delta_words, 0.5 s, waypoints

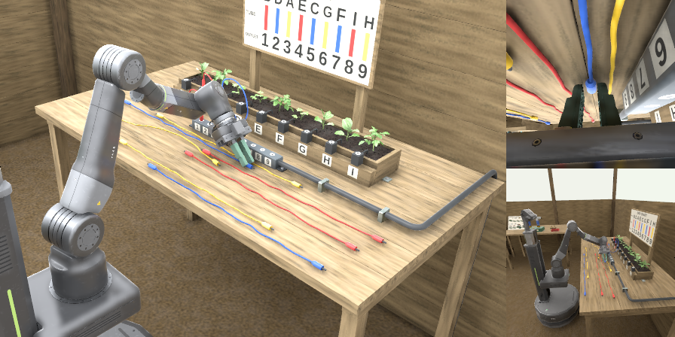R 11 846 1513, 50 71 -50, 70 0 71, 15. Base. Camera 866, 2 50 87, 100 -4 0

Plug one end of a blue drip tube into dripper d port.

R left 1 up 16 away 5 tipaway 3 cw 2 close 15 B500500500
